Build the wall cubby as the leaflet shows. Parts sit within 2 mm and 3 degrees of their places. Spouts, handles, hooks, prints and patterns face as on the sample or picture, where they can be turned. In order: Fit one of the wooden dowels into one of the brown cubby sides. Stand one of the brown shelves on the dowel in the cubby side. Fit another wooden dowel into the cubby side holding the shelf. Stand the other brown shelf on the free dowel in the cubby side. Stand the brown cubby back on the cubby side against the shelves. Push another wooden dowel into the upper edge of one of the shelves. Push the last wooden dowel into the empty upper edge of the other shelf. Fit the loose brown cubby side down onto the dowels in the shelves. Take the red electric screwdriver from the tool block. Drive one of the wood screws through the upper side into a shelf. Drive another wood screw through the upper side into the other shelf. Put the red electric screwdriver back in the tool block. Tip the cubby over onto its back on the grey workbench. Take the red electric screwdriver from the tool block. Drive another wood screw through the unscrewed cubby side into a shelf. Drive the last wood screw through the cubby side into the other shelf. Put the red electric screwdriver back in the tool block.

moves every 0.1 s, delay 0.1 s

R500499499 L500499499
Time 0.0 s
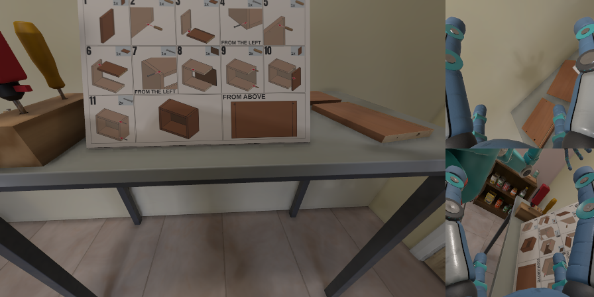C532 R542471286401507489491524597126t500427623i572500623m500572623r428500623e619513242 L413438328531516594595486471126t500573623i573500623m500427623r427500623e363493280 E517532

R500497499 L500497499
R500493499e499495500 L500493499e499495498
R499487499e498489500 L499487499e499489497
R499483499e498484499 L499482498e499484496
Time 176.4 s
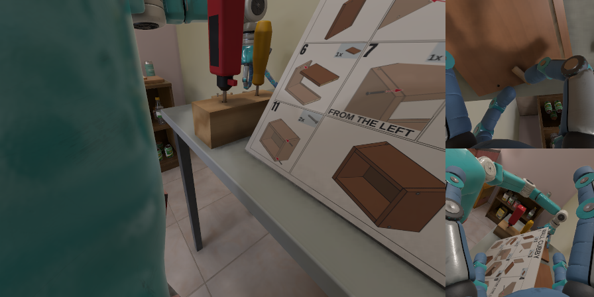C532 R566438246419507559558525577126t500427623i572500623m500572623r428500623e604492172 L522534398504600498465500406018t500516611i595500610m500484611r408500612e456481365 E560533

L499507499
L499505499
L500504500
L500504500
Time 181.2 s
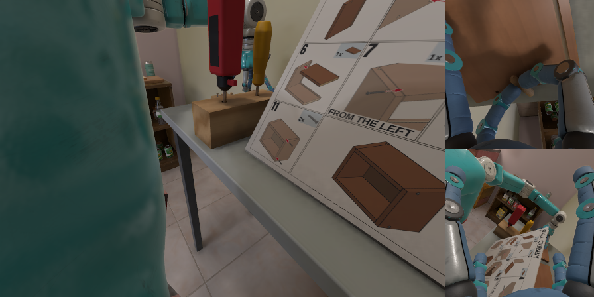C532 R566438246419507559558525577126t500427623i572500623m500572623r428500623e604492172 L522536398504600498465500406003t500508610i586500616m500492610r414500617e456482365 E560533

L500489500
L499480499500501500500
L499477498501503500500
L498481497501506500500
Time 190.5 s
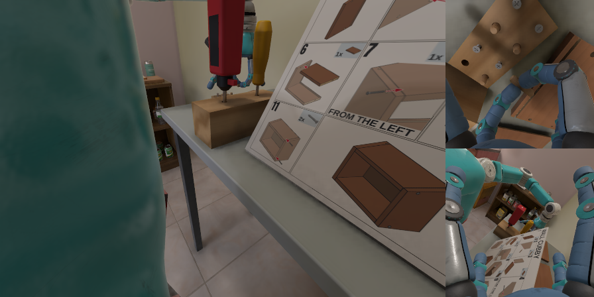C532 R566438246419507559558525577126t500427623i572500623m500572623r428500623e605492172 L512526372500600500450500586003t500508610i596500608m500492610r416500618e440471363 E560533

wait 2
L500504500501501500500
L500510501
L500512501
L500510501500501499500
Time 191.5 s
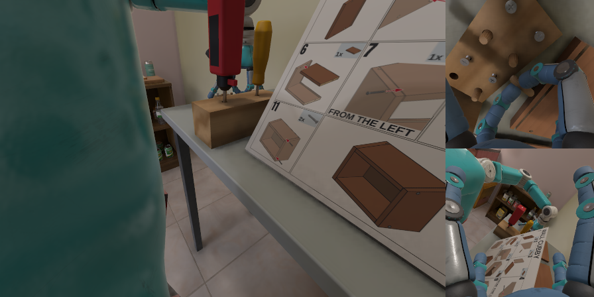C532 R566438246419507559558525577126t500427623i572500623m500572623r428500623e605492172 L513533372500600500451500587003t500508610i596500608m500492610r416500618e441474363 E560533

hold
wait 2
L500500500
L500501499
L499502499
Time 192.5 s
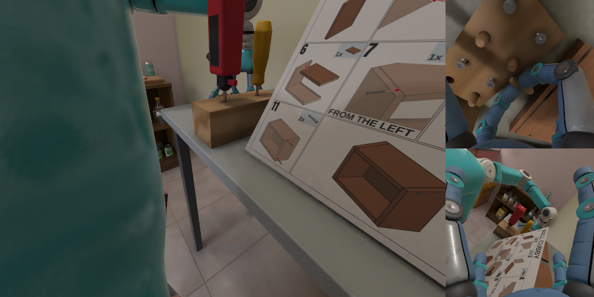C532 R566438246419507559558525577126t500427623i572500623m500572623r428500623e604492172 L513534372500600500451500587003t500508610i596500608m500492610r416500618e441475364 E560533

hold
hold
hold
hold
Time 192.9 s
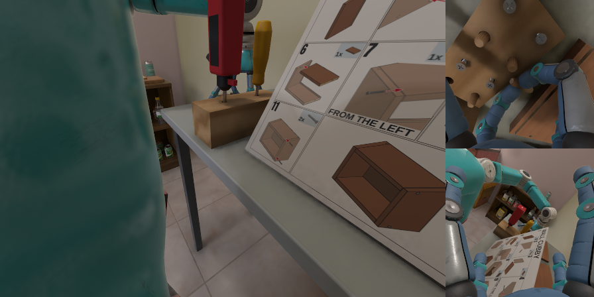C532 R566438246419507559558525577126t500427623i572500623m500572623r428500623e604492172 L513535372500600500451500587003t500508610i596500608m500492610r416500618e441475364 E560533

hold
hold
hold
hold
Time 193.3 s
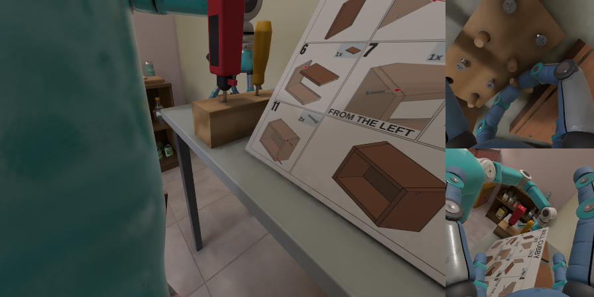C532 R566438246419507559558525577126t500427623i572500623m500572623r428500623e604492172 L513535372500600500451500587003t500508610i596500608m500492610r416500618e441475364 E560533

hold
hold
hold
hold
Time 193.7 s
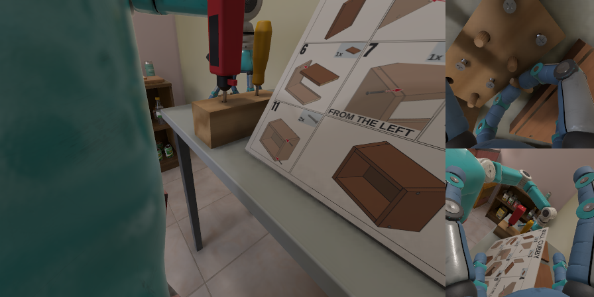C532 R566438246419507559558525577126t500427623i572500623m500572623r428500623e605492172 L513535372500600500451500587003t500508610i596500608m500492610r416500618e441475364 E560533

hold
hold
hold
hold
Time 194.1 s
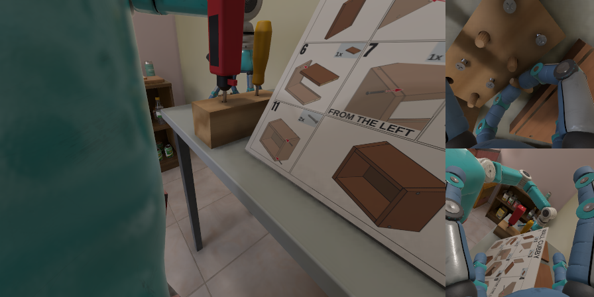C532 R566438246419507559558525577126t500427623i572500623m500572623r428500623e605492172 L513535372500600500451500587003t500508610i596500608m500492610r416500618e441475364 E560533

hold
hold
hold
hold
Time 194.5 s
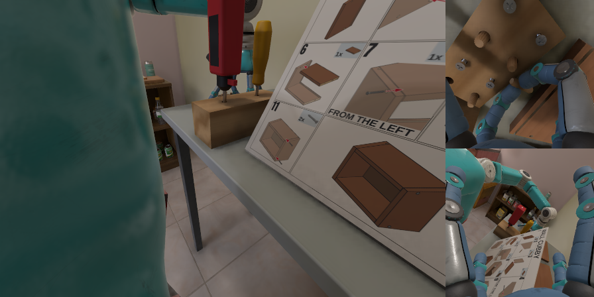C532 R566438246419507559558525577126t500427623i572500623m500572623r428500623e605492172 L513535372500600500451500587003t500508610i596500608m500492610r416500618e441475364 E560533

hold
L499500500501500499500
hold
L499500500501500498500
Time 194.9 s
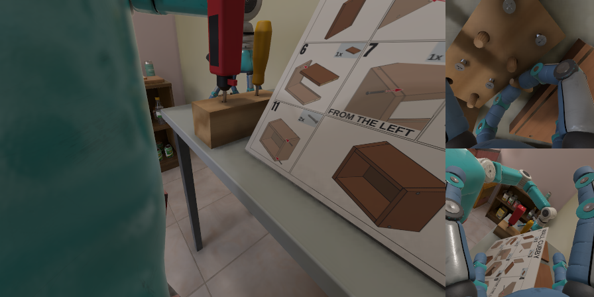C532 R566438246419507559558525577126t500427623i572500623m500572623r428500623e605492172 L513535372501600501451500587003t500508610i596500608m500492610r416500618e440475363 E560533

L499501499501500498500
L498501499501500498500
L499500499501500498500r499500499
L499500500501500498500
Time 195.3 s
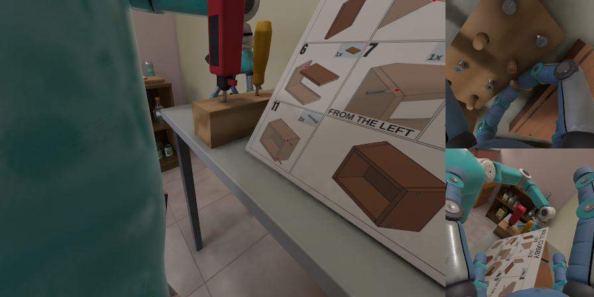C532 R566438246419507559558525577126t500427623i572500623m500572623r428500623e604492172 L513535372504600502451500587003t500508610i596500608m500492610r416500618e439474363 E560533

L499501500501500498500
L499501499501500498500r498500499
L499500499501500498500r498500499
hold
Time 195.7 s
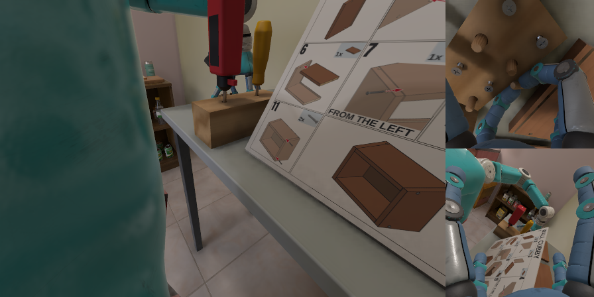C532 R566438246419507559558525577126t500427623i572500623m500572623r428500623e604492172 L513536372507600504451500587003t500508610i596500608m500492610r417500619e438473363 E560533

hold
hold
hold
L499500500
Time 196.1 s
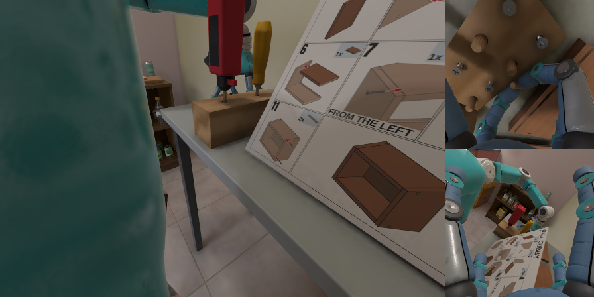C532 R566438246419507559558525577126t500427623i572500623m500572623r428500623e604492172 L513536372507600504451500587003t500508610i596500608m500492610r417500619e437473363 E560533

L499501500
L499502500
L499502499
Lr499500499
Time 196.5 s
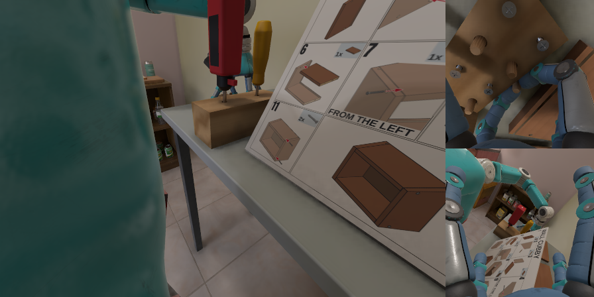C532 R566438246419507559558525577126t500427623i572500623m500572623r428500623e605492172 L513537372507600504451500587000t500507609i596500608m500494609r417500619e437474363 E560533

hold
hold
Lr498500499
Lr498500499
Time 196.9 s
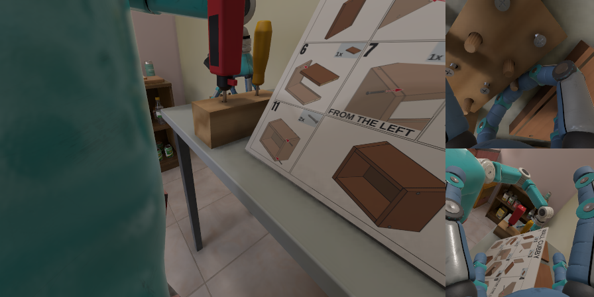C532 R566438246419507559558525577126t500427623i572500623m500572623r428500623e605492172 L513537372507600504451500587000t500506609i596500608m500495609r419500620e437474363 E560533

hold
hold
L499500500r499500499
hold
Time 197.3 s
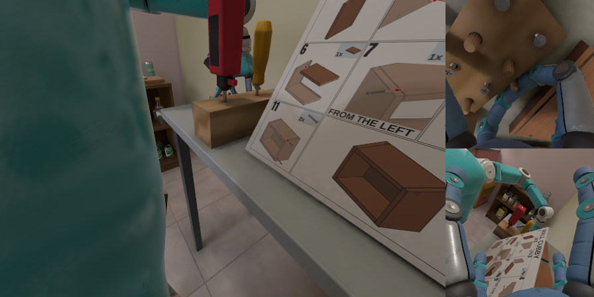C532 R566438246419507559558525577126t500427623i572500623m500572623r428500623e605492172 L513537372507600504451500587000t500506609i596500608m500495609r418500619e437474363 E560533

L499501500
hold
hold
hold
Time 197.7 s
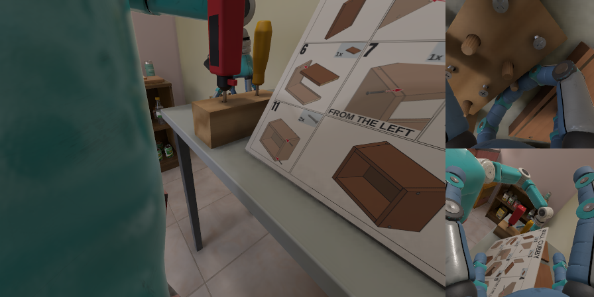C532 R566438246419507559558525577126t500427623i572500623m500572623r428500623e605492172 L513537372507600504451500587000t500506609i596500608m500495609r420500620e437474363 E560533

hold
hold
L500499500
hold
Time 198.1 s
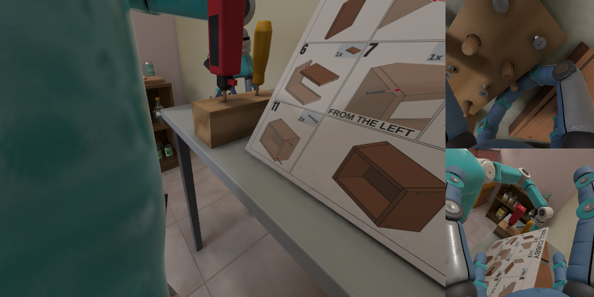C532 R566438246419507559558525577126t500427623i572500623m500572623r428500623e605492172 L513537372507600504451500587000t500506609i596500608m500495608r420500620e437474363 E560533

hold
Li501500499r498500499
hold
hold
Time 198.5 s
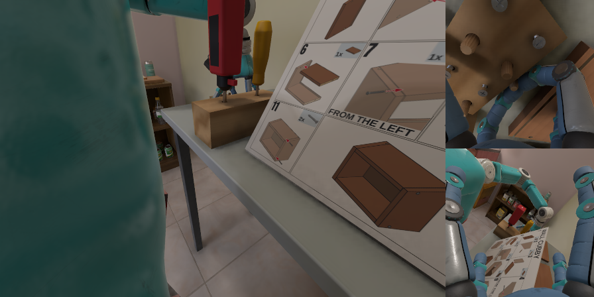C532 R566438246419507559558525577126t500427623i572500623m500572623r428500623e605492172 L513537372507600504451500587000t500506609i596500608m500495608r419500620e438474363 E560533

hold
Lr499500499
L500499500r499500499
hold
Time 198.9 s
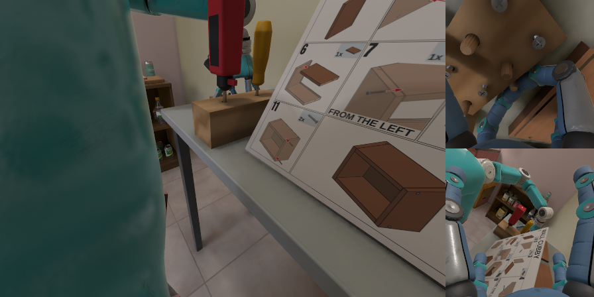C532 R566438246419507559558525577126t500427623i572500623m500572623r428500623e605492172 L513537372507600504451500587000t500506609i596500608m500495608r419500620e438474363 E560533

L500499500r498500499
L500499500r498500499
L501499500
hold
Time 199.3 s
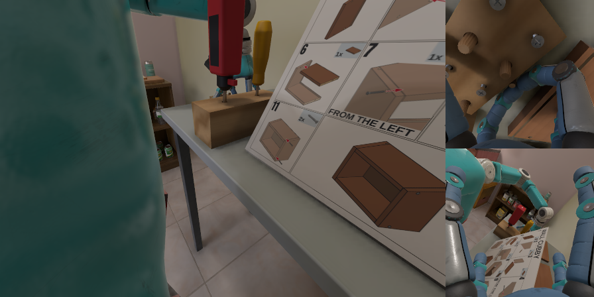C532 R566438246419507559558525577126t500427623i572500623m500572623r428500623e605492172 L513537372507600504451500587000t500506609i596500608m500495608r418500620e438475363 E560533

Lr499500499
Lr499500499
hold
Lr498500499
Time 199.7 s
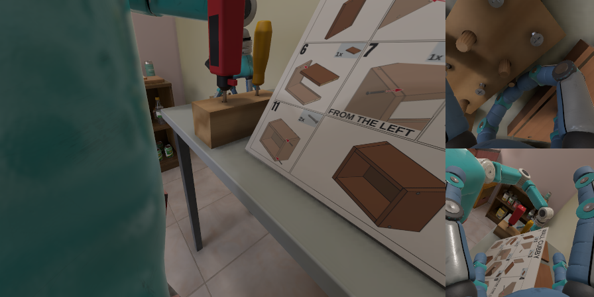C532 R566438246419507559558525577126t500427623i572500623m500572623r428500623e605492172 L513537372507600504451500587000t500506609i596500608m500495608r419500620e438475363 E560533

L500498500r498500499
L501497501
L503495502
L504491502r499500499
L503485501500501500500r499500499
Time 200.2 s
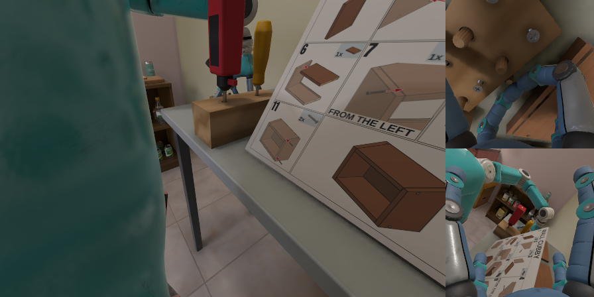C532 R566438246419507559558525577126t500427623i572500623m500572623r428500623e605492172 L515536373507600504451500587000t500506609i596500608m500495608r418500619e439475363 E560533

L503480501500502500500
L504483502500506500500r498500499
L504491502500510501500r498500499
L504495503500512501500
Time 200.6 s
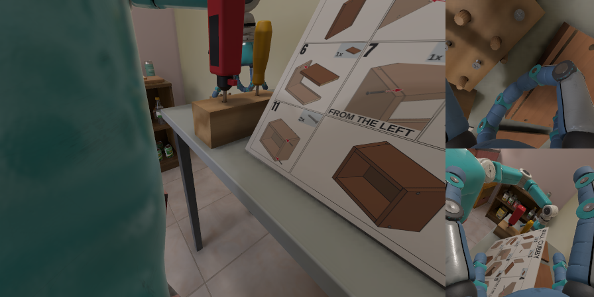C532 R566438246419507559558525577126t500427623i572500623m500572623r428500623e605492172 L516530374507600503457500590000t500506609i596500608m500495608r420500621e441474364 E560533

L504496503500513502500
L504497502500513502500r499500499
L505497502500513501500r499500499
L505497502500514501500
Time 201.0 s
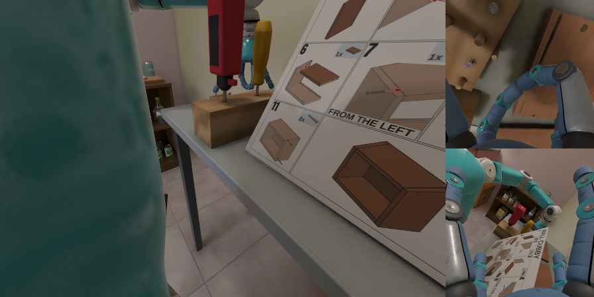C532 R566438246419507559558525577126t500427623i572500623m500572623r428500623e605492172 L518529375505600502475499597000t500506609i596500608m500495608r419500620e444475364 E560533

L504496503500514501500r498500499
L504496503500513501500r498500499
L505497502500513502500r498500499
L505497502500513502500
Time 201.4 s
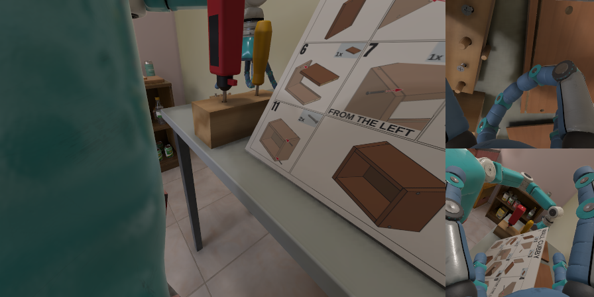C532 R566438246419507559558525577126t500427623i572500623m500572623r428500623e605492172 L521528377503600501498500600000t500506609i596500608m500495608r420500621e448476365 E560533

L504497502500513501500r498500499
L504496502500513501500
L504496502500513501500
L504497502500511501500r499500499
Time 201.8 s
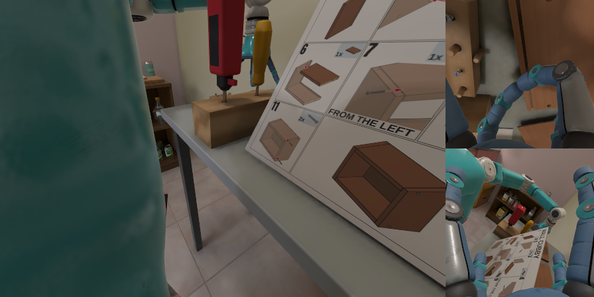C532 R566438246419507559558525577126t500427623i572500623m500572623r428500623e605492172 L523527378502600500515500599000t500506609i596500608m500495608r418500620e451477365 E560533

L503497502500509501500r499500499
L502497501500506501500
Lr498500499
Lr498500499
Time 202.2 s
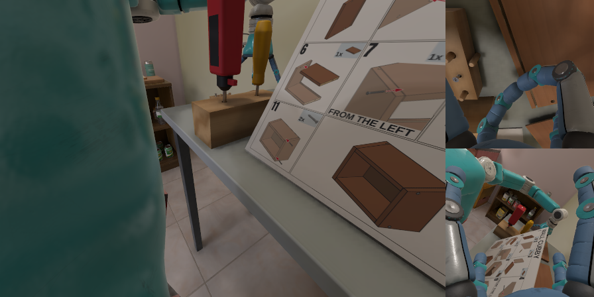C532 R566438246419507559558525577126t500427623i572500623m500572623r428500623e605492172 L524526378500600500527500596000t500506609i596500608m500495608r421500621e453477365 E560533

Lr498500499
hold
Lt500505504i499500501m500496504
Lt500519514i492500507m500477515r503500502
Lt500547517i483500512m500457519r506500502
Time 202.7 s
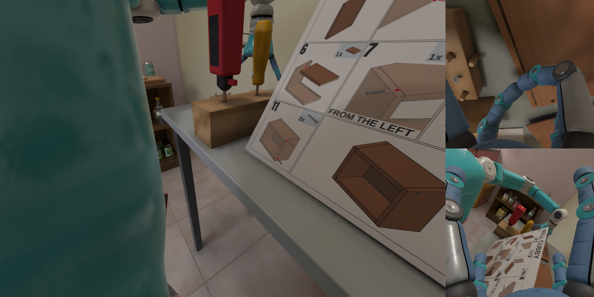C532 R566438246419507559558525577126t500427623i572500623m500572623r428500623e605492172 L524526378500600500527500596002t500509611i596500608m500493610r419500620e453477365 E560533

Lt500556511i479500514m500443512r508500503
Li482500510m500453502
Lt500526496m500469495
Lm500485496
